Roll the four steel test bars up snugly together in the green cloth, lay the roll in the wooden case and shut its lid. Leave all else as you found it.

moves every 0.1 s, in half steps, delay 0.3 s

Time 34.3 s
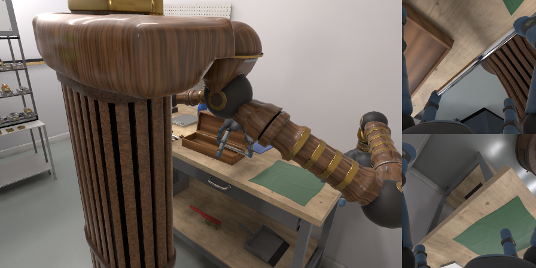C524 R653651464500600500427500569195t500390679i646500657m500609679r354500657e608594371 L551650547498600500572501431173t500597680i621500676m500405681r379500676e461602601

L609524466e592486455
L609524466e590496443
L609524468
L607526466501500496500
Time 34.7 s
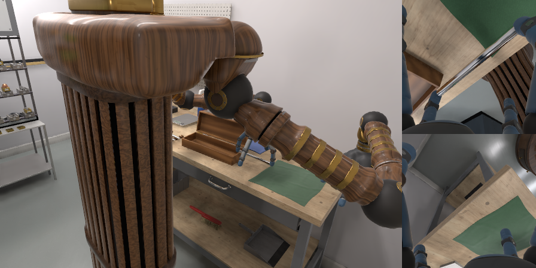C524 R653651464500600500427500569195t500390679i646500657m500609679r354500657e608594371 L575656539498600500573501431173t500597680i621500676m500405681r379500676e484602591

L605524467
L600524471e578474434
L579532478e562480442
L557538486e542492451
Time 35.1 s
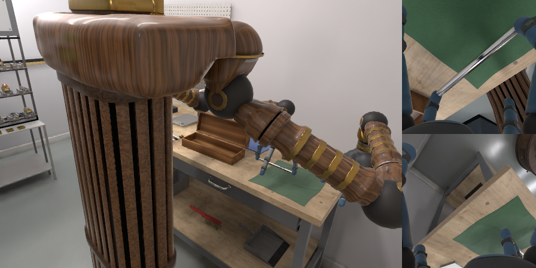C524 R653651464500600500427500569195t500390679i646500657m500609679r354500657e608594371 L600662530498600499573501432173t500597680i621500676m499405680r379500676e504600578

L528542496e520506467
L508542504501498496500e504512482
L498534505
L498520505
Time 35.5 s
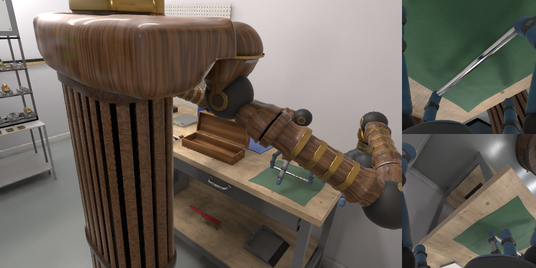C524 R653651464500600500427500569195t500390679i646500657m500609679r354500657e608594371 L616671525498600500573501432173t500597680i621500676m499405680r379500676e519596564

L497510503
L496506501m501551498
hold
hold
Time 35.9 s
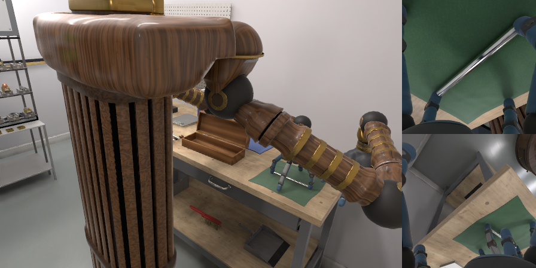C524 R653651464500600500427500569195t500390679i646500657m500609679r354500657e608594371 L617677525499600500574500432173t500597680i621500676m499405680r379500676e519598561

Lt500467501i500500499m501549499r500500499
L497504503t500477503i507500496m501535502r493500496
L497502503t500498502i518500488m501507503r482500488
L496498501t500509500i521500486m501488499r479500486
L496482501t500511499i518500486m501485498r482500486
